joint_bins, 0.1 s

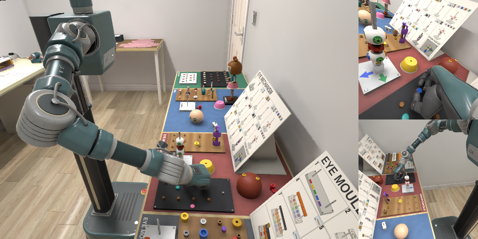R joints 45 72 -84 87 -49 24 129, 462 -310 6, -9 26 -96, 87 49 5, 8, tips 18 30 106, 18 64 108, 7 43 74, -10 40 66, -21 39 59. Torso joints 755. Base. Camera 473 -872 615, -8 85 -52, 100 8 -4

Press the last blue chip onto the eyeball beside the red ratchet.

123 124 135 117 143 141 118 21 128 128 128 128 128 128 128 128 128 128 128 128 128 128 128 128 128 128 128
